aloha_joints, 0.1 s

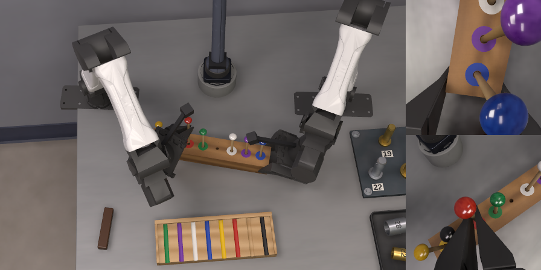R joints 29 20 105 81 49 53, 206 -62 112, -61 42 -67, 56 83 0, 5. L joints 21 -6 142 41 67 103, 235 119 22, -8 -38 -92, -99 15 3, 56. Camera 966 -9 1488, -48 -1 -88, -3 100 0
[0.371, -0.113, 2.474, 0.716, 1.175, 1.805, 0.75, 0.500, 0.352, 1.837, 1.413, 0.848, 0.921, 0.07]

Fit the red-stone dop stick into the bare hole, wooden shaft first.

[0.371, -0.113, 2.474, 0.715, 1.175, 1.805, 0.61, 0.497, 0.352, 1.832, 1.424, 0.848, 0.911, 0.00]
